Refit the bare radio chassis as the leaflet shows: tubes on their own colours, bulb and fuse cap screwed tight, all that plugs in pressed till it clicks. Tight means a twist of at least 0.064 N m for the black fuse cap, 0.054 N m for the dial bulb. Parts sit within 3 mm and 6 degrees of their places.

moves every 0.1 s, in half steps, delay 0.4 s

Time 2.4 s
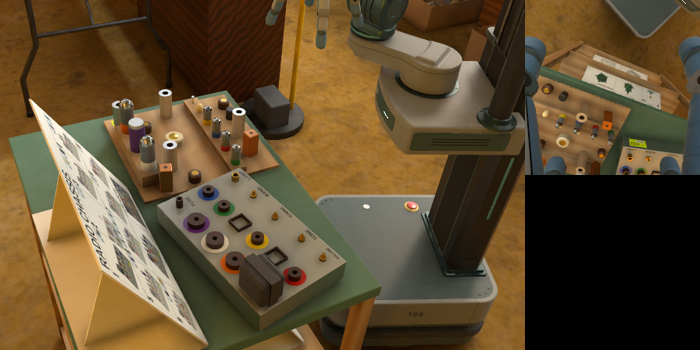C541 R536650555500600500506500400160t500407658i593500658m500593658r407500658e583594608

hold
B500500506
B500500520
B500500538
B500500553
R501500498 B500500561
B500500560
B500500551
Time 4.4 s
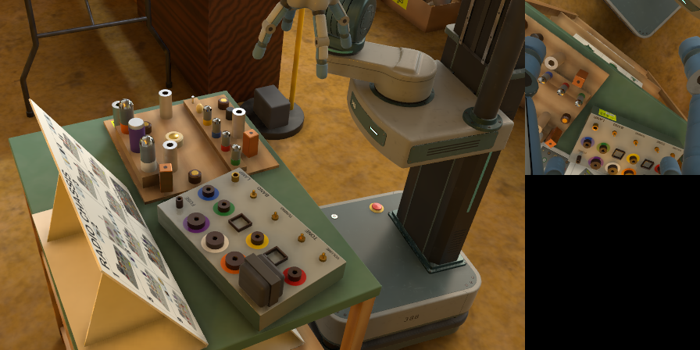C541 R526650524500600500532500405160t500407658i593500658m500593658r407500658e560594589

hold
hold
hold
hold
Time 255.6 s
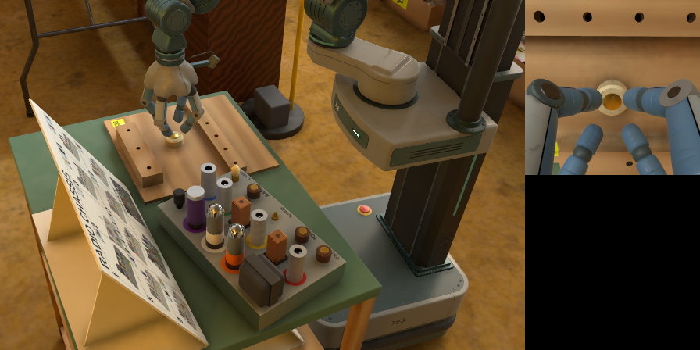C541 R462706531500600499469499405035t500473657i528500658m500527658r472500657e516610568

R502520501t500491500i509500500m500509500r491500500
R503522499m500508500
R503520499
R502518501
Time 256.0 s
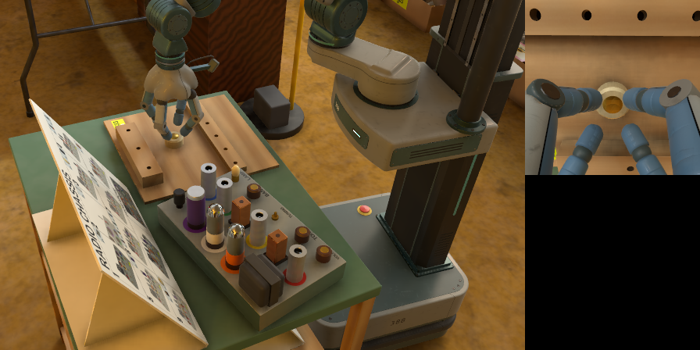C541 R462708531500600499469499405036t500472657i528500658m500527658r472500657e516610568

R500516500
R498512499
R500510500
hold
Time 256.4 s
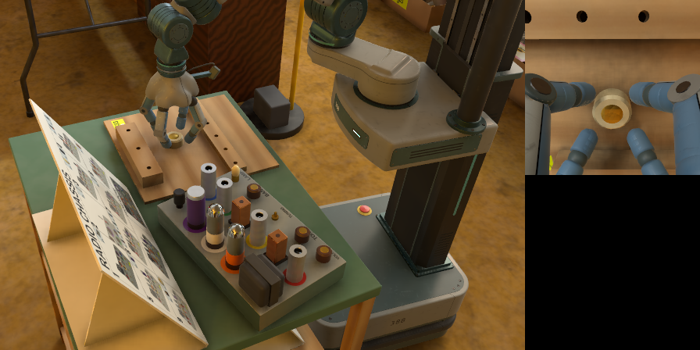C541 R463712531500600500468500405053t500464657i536500658m500536658r464500657e515611567

hold
hold
Rt500504500i494500500m500495500r504500500
R500500500500502500500
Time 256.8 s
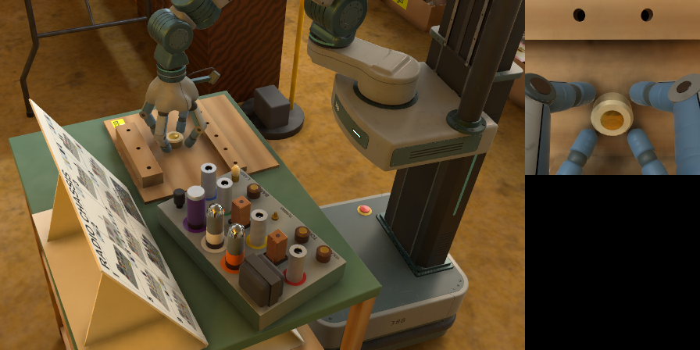C541 R462715531500600500468500405054t500464657i536500658m500536658r464500657e514612566

Rt500504500i494500500m500495500r504500500
R500500500500500500500t500504500i494500500m500495500r504500500
Rt500504500i494500500m500495500r504500500
Rt500504500i494500500m500495500r504500500
Rt500499500i498500499m500499499r500500501
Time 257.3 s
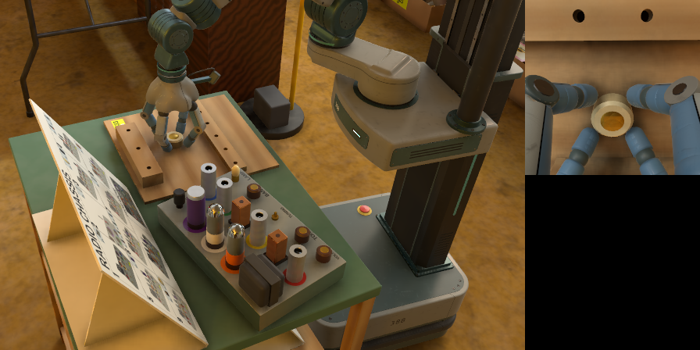C541 R462715532500600500467500406046t500467657i532500658m500532658r467500657e514612566

R500496500t500506497i489500495m500489495r510500496
R500478500t500513494i479500489m500479490r521500490
R501456498t500518492i473500486m500473487r528500486
R505430491r526500487
R514412484501500498500t500516493e530478512
